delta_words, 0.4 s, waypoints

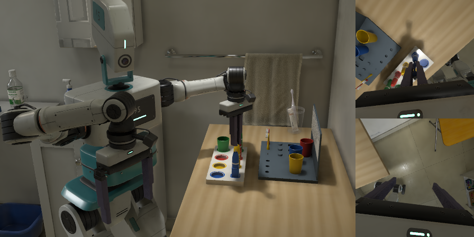R -144 567 914, 0 100 0, -67 0 -74, 128. L 196 650 1473, 1 100 0, -78 1 -63, 11. Base. Camera 816, -1 35 94, 100 4 0

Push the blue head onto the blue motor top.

R up 1 L left 1 down 3 near 1 tipaway 0 close 11 B500500500
